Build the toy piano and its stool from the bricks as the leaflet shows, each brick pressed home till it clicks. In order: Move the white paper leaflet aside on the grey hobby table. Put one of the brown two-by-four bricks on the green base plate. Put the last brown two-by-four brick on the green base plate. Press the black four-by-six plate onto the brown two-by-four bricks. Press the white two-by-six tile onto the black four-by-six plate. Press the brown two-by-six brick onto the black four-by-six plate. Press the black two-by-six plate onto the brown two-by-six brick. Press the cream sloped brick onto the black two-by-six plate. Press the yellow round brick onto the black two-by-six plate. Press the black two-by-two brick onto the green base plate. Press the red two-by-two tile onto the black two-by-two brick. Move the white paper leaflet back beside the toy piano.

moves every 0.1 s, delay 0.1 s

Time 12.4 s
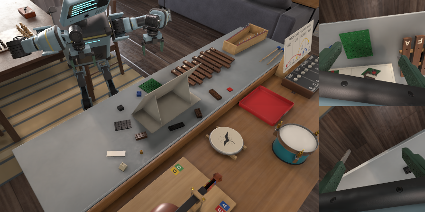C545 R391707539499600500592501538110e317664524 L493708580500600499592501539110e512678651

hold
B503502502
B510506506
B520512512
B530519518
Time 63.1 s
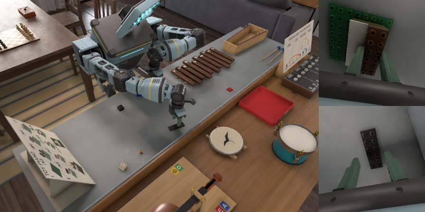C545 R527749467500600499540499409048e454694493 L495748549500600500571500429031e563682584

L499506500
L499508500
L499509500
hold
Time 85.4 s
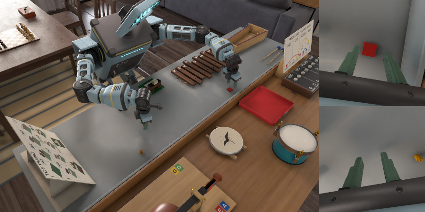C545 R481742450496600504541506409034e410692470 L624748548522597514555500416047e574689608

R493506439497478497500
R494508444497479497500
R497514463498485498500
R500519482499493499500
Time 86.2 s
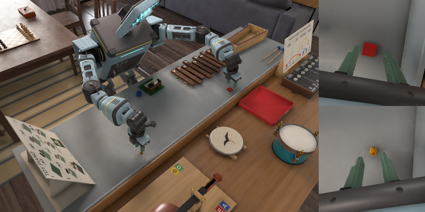C545 R477750422500600500570500429031e419696472 L624748548522597514555500416047e574689608

R503510499
R504519498
R503521499
R501516500
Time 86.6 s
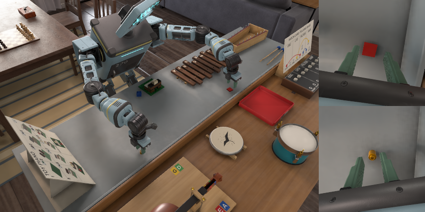C545 R478755422500600500570500429031e420698473 L624748548522597514555500416047e574689608

R501508501
R501503500
hold
R500500500500500500469
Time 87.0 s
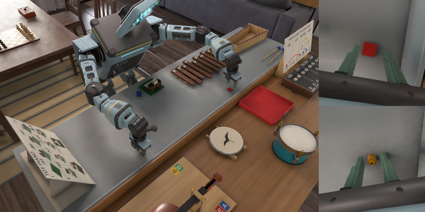C545 R478758422500600500570500429031e421700473 L624748548522597514555500416047e574689608

hold
hold
hold
hold
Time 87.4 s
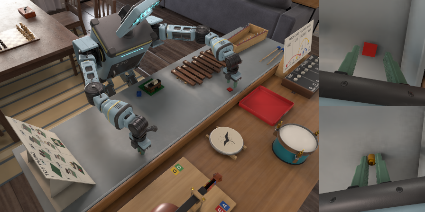C545 R478758422500600500570500429014e421700473 L624748548522597514555500416047e574689608

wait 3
R500489505
R501480512
R503481527
R504489542
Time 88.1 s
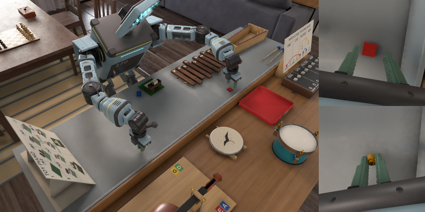C545 R479753425500600500570500429014e418698472 L624748548522597514555500416047e574689608

R504492552500500500500
R505492557
R505493559e485495498
R506493560e492494499
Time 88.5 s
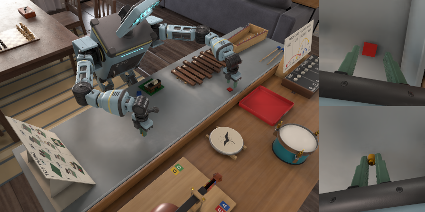C545 R481749448500600499570499429014e408697470 L624748548522597514555500416047e574689608

R506493560
R506493561
R506493560
R506493560
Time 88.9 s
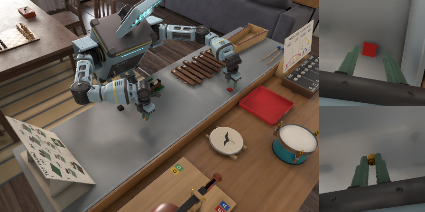C545 R483746474500600500570500429014e406695469 L624748548522597514555500416047e575689608

R506493560
R506493560
R506493560e526493506
R506493560e529491508
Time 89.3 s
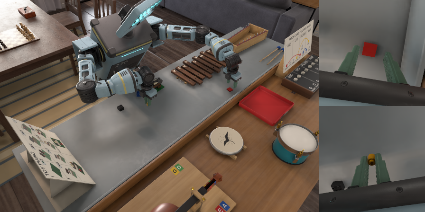C545 R486743499500600500570500429014e413694471 L624748548522597514555500416047e575689608

R505493560e533492511
R506493559e536492514
R505494557
R505493555
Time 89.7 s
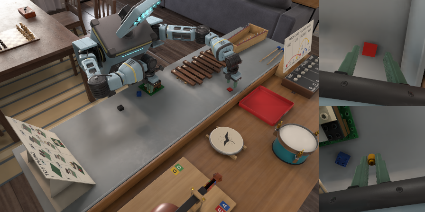C545 R488740525500600500570500429014e427690475 L624748548522597514555500416047e575690608

R504498542
R502505526
R501507512
hold
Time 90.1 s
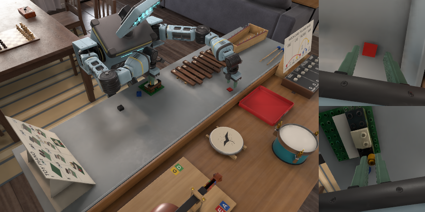C545 R490740541500600500570500429014e440688482 L624748548522597514555500416047e575690608

hold
hold
R500500500
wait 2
R499502499
R498504498
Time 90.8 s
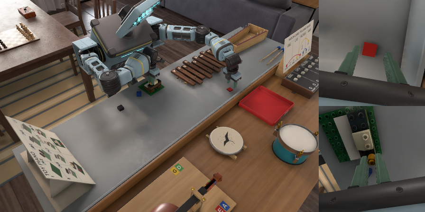C545 R490741541500600500570500429014e440689482 L624748548522597514555500416047e575690608

R498504498
R498503499
R498503499
R499504499
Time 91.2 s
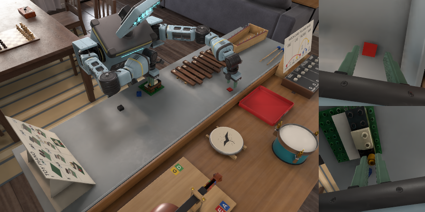C545 R489742541500600500570500429014e440690482 L624748548522597514555500416047e575690608

R499507499
R499509500
R499507500
hold
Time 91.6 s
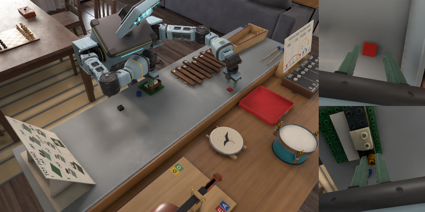C545 R489744540500600500570500429014e439691481 L624748548522597514555500416047e575690608

hold
R500503500
R500501500500500500510
R500500500
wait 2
R500498500
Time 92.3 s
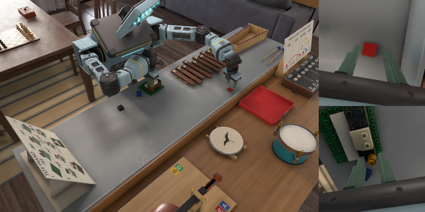C545 R489744540500600500570500429024e439691481 L624748548522597514555500416047e575690608

R499488499500499500500
R496478496501496501504
R486481489502487502500
R475490481503478502503
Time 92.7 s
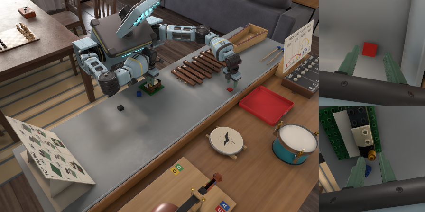C545 R488739540500600500572500430028e438689481 L624748548522597514555500416047e575690608

R470499476504474502500
R470504475504473502503e462510483
R469506475505472502500e459509485
R469505475505472502504e459512487
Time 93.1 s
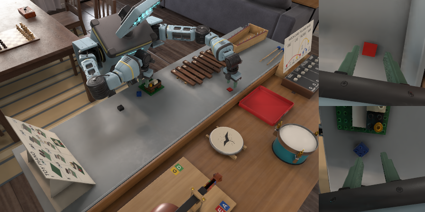C545 R476737530496600505592506460034e424691474 L624748548522597514555500416047e575690608

R469505475505472501500e459513490
R469506476506472501503
R469506475506472500500
R469506475506472500503
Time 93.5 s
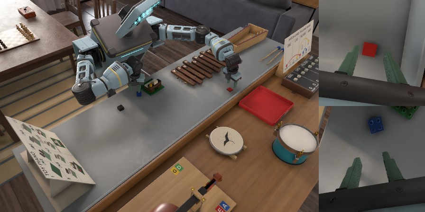C545 R463739520491599512600509501041e406696469 L624748548522597514555500416047e575689608

R469505475506472499500
R470505476507473499503
R470507476507474499500e461505504
R474510479506477499500e467504505
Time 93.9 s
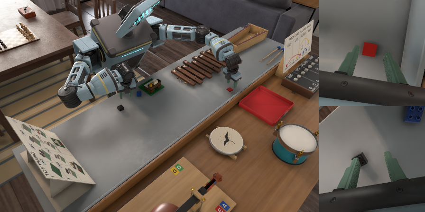C545 R449742509487598517591505542047e387701469 L624748548522597514555500416047e575690608

R483515486504484499500
R492518493502492500500
R498513498
hold
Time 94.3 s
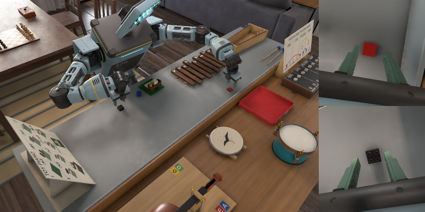C545 R442748503484596521578500562047e377704471 L624748548522597514555500416047e575690608

hold
hold
R501510501
R502520501
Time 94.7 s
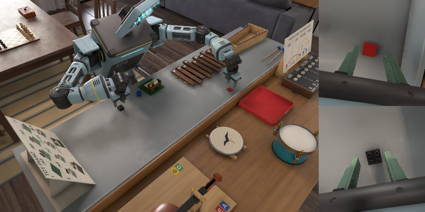C545 R442749503483596520578500562047e377705471 L624748548522597514555500416047e575690608

R501521500
R500516500
R500508500
hold
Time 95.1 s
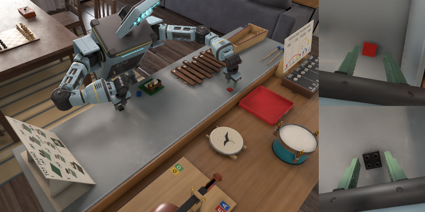C545 R442757503483596521578500562047e377708472 L624748548522597514555500416047e575690608

R500500500
R500500500500500500460
R500500500500500500460
R500500500500500500460
R500500500500499500468
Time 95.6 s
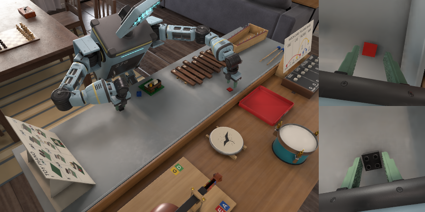C545 R442757503483596520578500562032e377709472 L624748548522597514555500416047e575690608

hold
hold
hold
hold
R502489506
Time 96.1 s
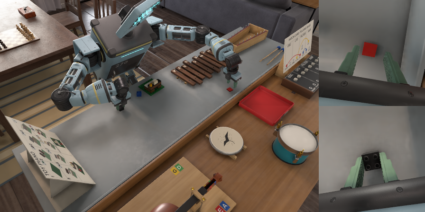C545 R442757503483596520578500563030e377709472 L624748548522597514555500416047e575690608

R505480514
R512484532500499499500e526494495
R518494550500498500500e543500494
R520498558500498500500e556504497
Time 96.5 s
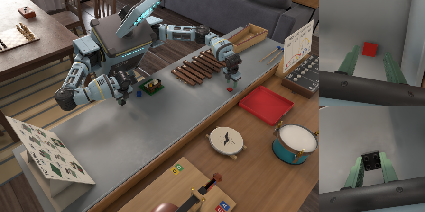C545 R446751513484597520577500564030e383707470 L624748548522597514555500416047e575690608

R522498559500498500500e563505501
R524499559501497500500e569505508
R528499558501497500500e573503515
R534499553501498500500
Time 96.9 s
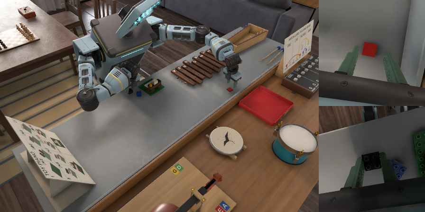C545 R455751538482597519574501567030e410708471 L624748548522597514555500416047e575690608

R539498549501498500500
R542498543501498499500
R542499538501498499500
R532504526
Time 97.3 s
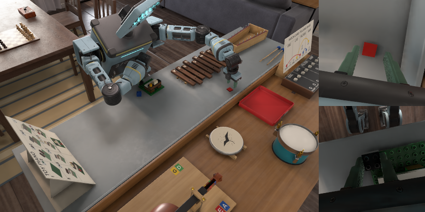C545 R472750558481596519572501569030e439709482 L624748548522597514555500416047e575690608

R520508515500499499500
R508506505
R502502501
hold
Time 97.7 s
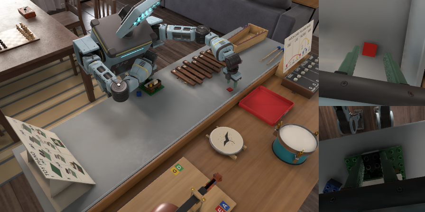C545 R479752564482597518571500570030e449710490 L624748548522597514555500416047e575690608

hold
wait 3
R502502499
R503504498
R502505499
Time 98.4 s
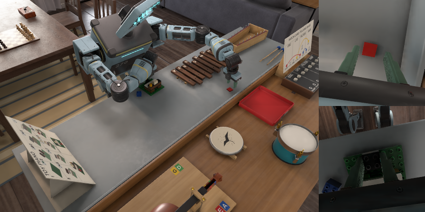C545 R480753564482597518571500570030e449710490 L624748548522597514555500416047e575690608

R500504499
R500504499
R500504499
R500507500
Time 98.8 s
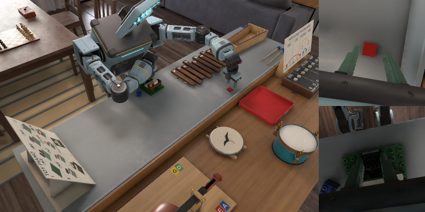C545 R480755564482597518571500570030e449711490 L624748548522597514555500416047e575690608

R500511500
R499510500
hold
R499509500
hold
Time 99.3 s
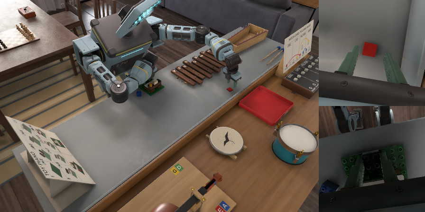C545 R480756564482597519571500570030e448712490 L624748548522597514555500416047e575690608

L500501500
L500508500
L500516500
L500520500
R499508500 L500520500
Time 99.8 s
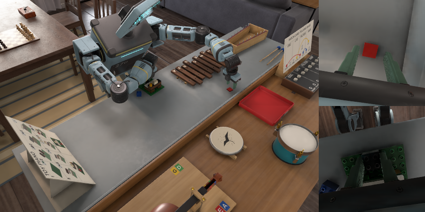C545 R480756564482597519571500570030e448712490 L624752548522597514555500416047e575691608

R500505500 L500516500
R500501500 L500511500
hold
L500502500
